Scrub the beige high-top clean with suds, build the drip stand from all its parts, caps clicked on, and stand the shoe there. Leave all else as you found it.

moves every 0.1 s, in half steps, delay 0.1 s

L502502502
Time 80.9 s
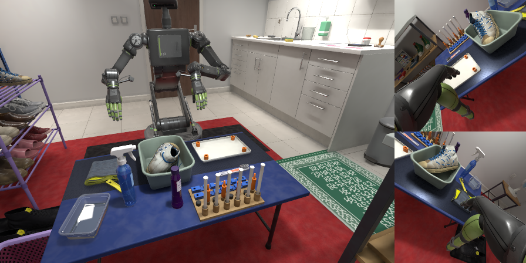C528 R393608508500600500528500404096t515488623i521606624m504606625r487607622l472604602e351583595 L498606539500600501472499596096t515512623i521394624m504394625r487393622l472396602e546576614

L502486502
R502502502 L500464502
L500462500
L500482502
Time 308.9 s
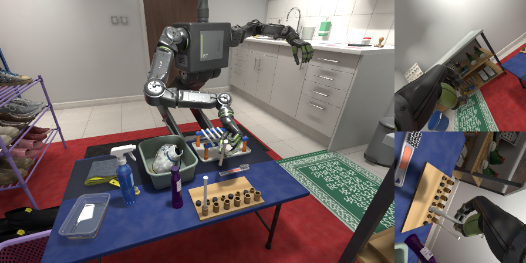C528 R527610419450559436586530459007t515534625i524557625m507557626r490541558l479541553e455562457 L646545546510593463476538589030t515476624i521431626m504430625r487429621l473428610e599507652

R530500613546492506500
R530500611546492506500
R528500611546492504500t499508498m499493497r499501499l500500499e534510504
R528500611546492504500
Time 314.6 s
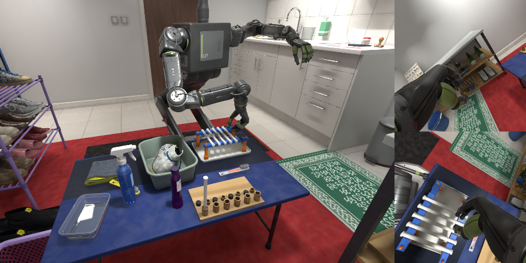C528 R543615481445584499582554519020t515529624i524564625m506564625r490541566l479539559e477572465 L646545546510593463476538589030t515476624i521431626m504430625r487429621l473428610e599507652

R467500394450516500500
R467502394448514501500
R467502394448514501500
R467502394448516499500
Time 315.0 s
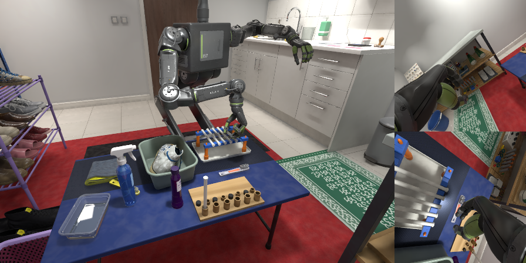C528 R535613454444578472582554485020t515529624i524564625m506564625r490541566l479539559e468566459 L646545546510593463476538589030t515476624i521431626m504430625r487429621l473428610e599507652

R469504393450516498500
R469504393450514500500
R467504394448516501500
R467504394448516499500
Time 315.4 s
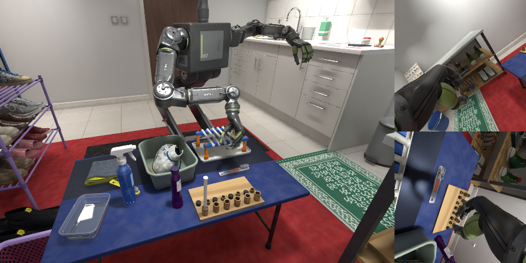C528 R528613429439564452579543456020t515529624i524564625m506564625r490541566l479539559e463564457 L646545546510593463476538589030t515476624i521431626m504430625r487429621l473428610e599507652

R467506392448514499500e496492494
R467512394450514500500
R471528397452514500500
R473548409456512498500
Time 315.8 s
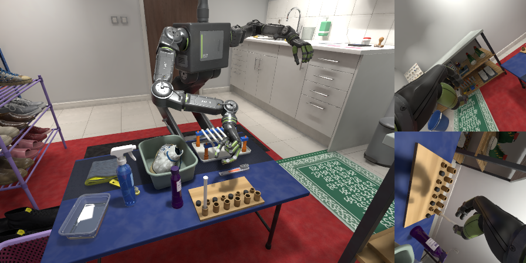C528 R521614407434546441573524437020t515529624i524564625m506564625r490541566l479539559e463563457 L646545546510593463476538589030t515476624i521431626m504430625r487429621l473428610e599507652

R478558427464510498500
R483562441472508499500
R488556455478506499500
R491534476
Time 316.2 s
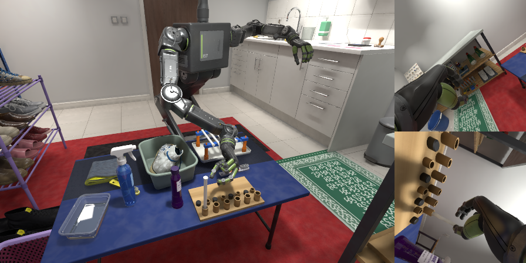C528 R516624390429529436567504426020t515529624i524564625m506564625r490541566l479539559e473568461 L646545546510593463476538589030t515476624i521431626m504430625r487429621l473428610e599507652

hold
R500502504500500500500
hold
hold
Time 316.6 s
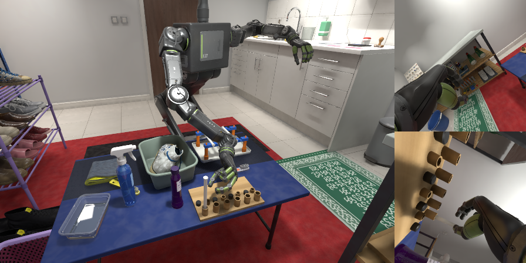C528 R515628386428526436566500425020t515529624i524564625m506564625r490541566l479539559e477570463 L646545546510593463476538589030t515476624i521431626m504430625r487429621l473428610e599507652

R486506491500498500500t500499500i500502500m500502500
R473510479
R471510479m500501500
R479508485498500498500
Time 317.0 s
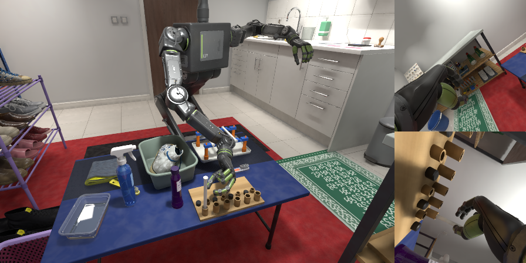C528 R512629383428526435567501426022t515528624i524566625m506566625r490541566l479539559e476570463 L646545546510593463476538589030t515476624i521431626m504430625r487429621l473428610e599507652

R481506487
R486504491
R490502493
R492502494
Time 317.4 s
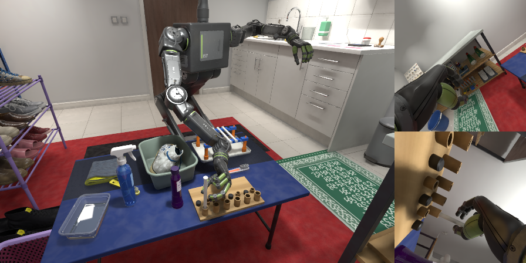C528 R508630380428526435567499426023t515528624i524566625m506566625r490541566l479539559e476570463 L646545546510593463476538589030t515476624i521431626m504430625r487429621l473428610e599507652

hold
hold
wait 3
R498498502
hold
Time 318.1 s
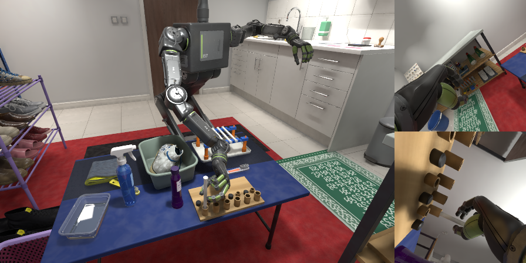C528 R507631379428526435567499426023t515528624i524566625m506566625r490541566l479539559e476570463 L646545546510593463476538589030t515476624i521431626m504430625r487429621l473428610e599507652

R498498504
R500498504
hold
Rt500505500i500496500m500495500
hold
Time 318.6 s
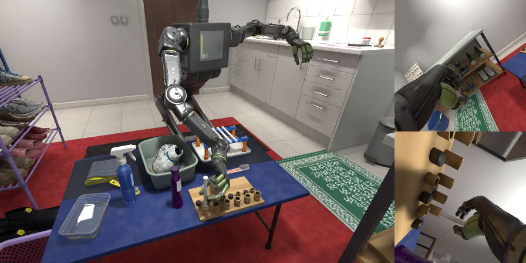C528 R507630379428526435567499426022t515528624i524566625m506566625r490541566l479539559e475570463 L646545546510593463476538589030t515476624i521431626m504430625r487429621l473428610e599507652

Rt500505500i500495500m500495500
Rt500504500i500495500m500495500
Rt500504500i500495500m500495500
Rt500504500i500495500m500494500
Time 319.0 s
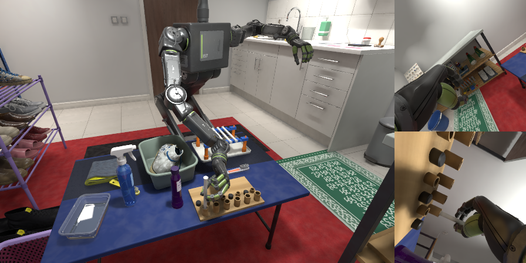C528 R507630379428526435567499426010t515534624i524560625m506559626r490541566l479539559e475570463 L646545546510593463476538589030t515476624i521431626m504430625r487429621l473428610e599507652

Rt500501500i500498500m500499500
Rt501506498i499498499m500498498r500500499l500500499
Rt501509497i499498499m500497498r500500497l500500497
Rm500496498
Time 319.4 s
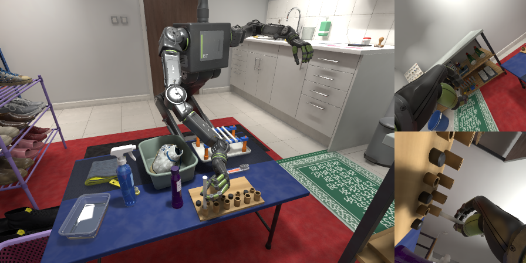C528 R507630379428526435567499426009t515534625i524558626m506558626r490541566l479539559e475570463 L646545546510593463476538589030t515476624i521431626m504430625r487429621l473428610e599507652

Rt501508498i499496499m500495498r500500497l501500497
Rr500500497
Rl501501498
R500498502r500500497l500500498
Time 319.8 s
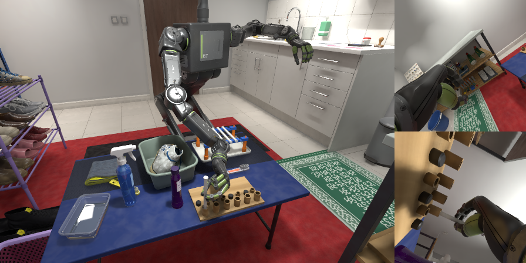C528 R507630379428526435567499426008t515535625i523558626m507558626r490540561l479539555e475570463 L646545546510593463476538589030t515476624i521431626m504430625r487429621l473428610e599507652

R500488502
R498478502r500501498l500501498
R498468502
R500462502e479480481
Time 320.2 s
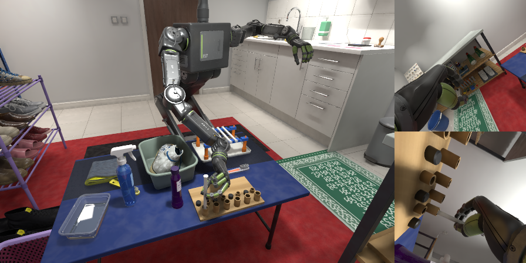C528 R507628379428526435567500426008t515535625i523558626m507558626r490541559l479540553e472568461 L646545546510593463476538589030t515476624i521431626m504430625r487429621l473428610e599507652

R502458502r499501499l500501499
R500458506
R505454516506498500500
R512452531512496501500
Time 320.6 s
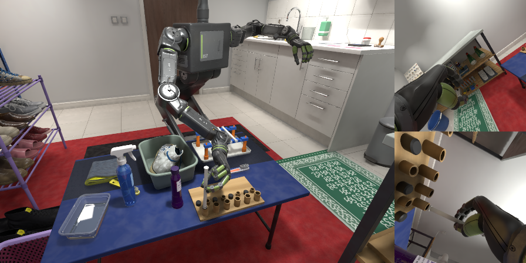C528 R508619380429526435567500426008t515535625i523558626m507557626r490542558l478541552e465564457 L646545546510593463476538589030t515476624i521431626m504430625r487429621l473428610e599507652

R523454563524494501500
R535462592534490500500
R541478610542488500500e478484493
R542492616544486500500e494490494
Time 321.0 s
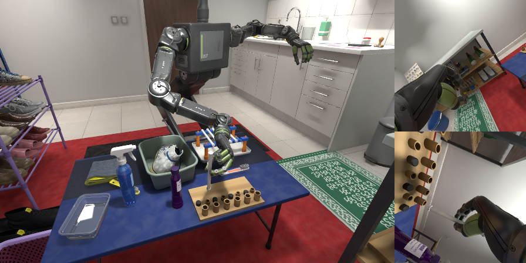C528 R512610392432537437571512431008t515535625i523558626m507557626r490542558l478541552e458561456 L646545546510593463476538589030t515476624i521431626m504430625r487429621l473428610e599507652

R544496616544486502500e504496498
R544498616546488502500e514504501
R546500616546488500500e522508503
R546502618546488500500e526510503
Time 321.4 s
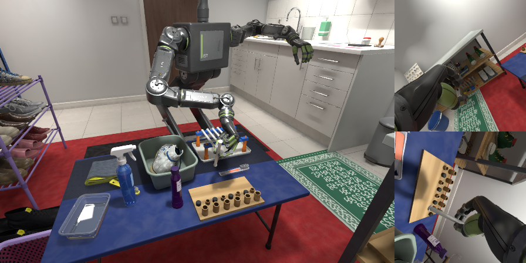C528 R522609417438556445578533446007t515535625i523558626m507557626r490542558l478541552e458560455 L646545546510593463476538589030t515476624i521431626m504430625r487429621l473428610e599507652

R546500616546488500500
R546500616546486500500
R546502616546486502500t500508498i500496499
R546502616546488502500
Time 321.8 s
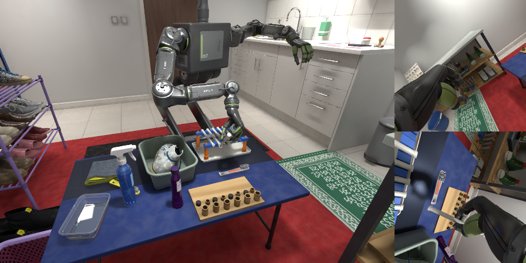C528 R531610442443572461582547468007t515535625i523558626m507557626r490542558l478541552e465563457 L646545546510593463476538589030t515476624i521431626m504430625r487429621l473428610e599507652

R546500614546488500500
R546500612546488500500
R544502612544488500500
R543506610544488500500
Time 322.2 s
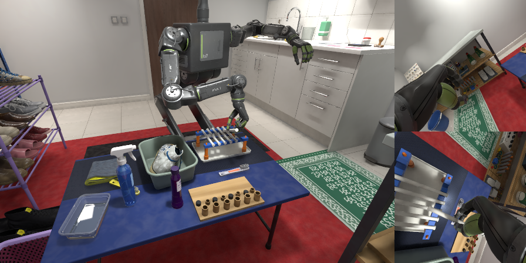C528 R541610467446582482584554495007t515535625i524558626m507557626r490542558l478541552e475568461 L646545546510593463476538589030t515476624i521431626m504430625r487429621l473428610e599507652

R539530600540488500500
R534554586534490500500
R525558569528492501500
R521550551520494499500
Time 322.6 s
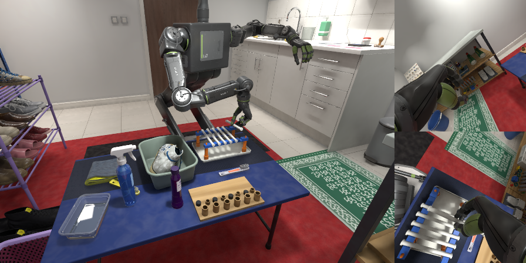C528 R550616490446584502583553518007t515535625i524558626m507557626r490542558l478541552e483574469 L646545546510593463476538589030t515476624i521431626m504430625r487429621l473428610e599507652

R511542529512496497500
R505536514
R500522504
hold
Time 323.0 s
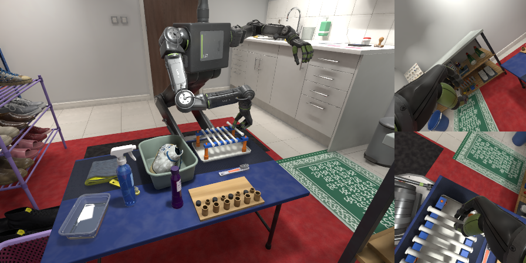C528 R552626497446584509582550527007t515535625i524558626m507557626r490542558l478541552e485578475 L646545546510593463476538589030t515476624i521431626m504430625r487429621l473428610e599507652

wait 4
R500502500
hold
hold
R500502502
hold
R500504502502500502500
